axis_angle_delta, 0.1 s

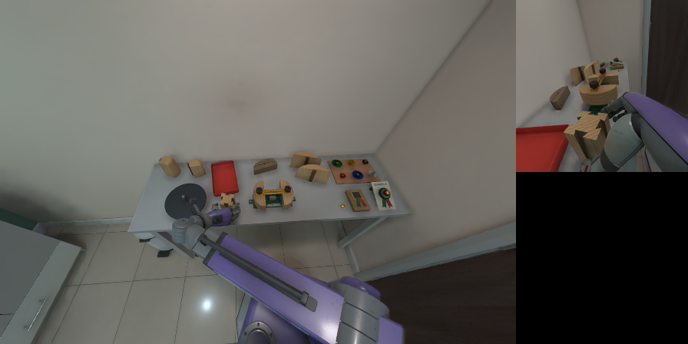R 320 445 83, 71 22 -66, 30 -95 0, 82, tips 15 -1 122, 21 96 121, 4 96 123, -12 97 120, -28 95 102. Base. Camera 25 198 789, 58 20 -79, 33 -94 0

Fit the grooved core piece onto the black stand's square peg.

position: 0.1 0.0 -0.4; rotation: 0.05 1.00 -0.02 0.2; gripper: 8.3; thumb: 0.0 -0.1 0.0; index: 0.0 0.0 0.0; middle: 0.0 0.0 0.0; little: 0.0 0.0 -0.1
base: 0.0 0.0 0.0
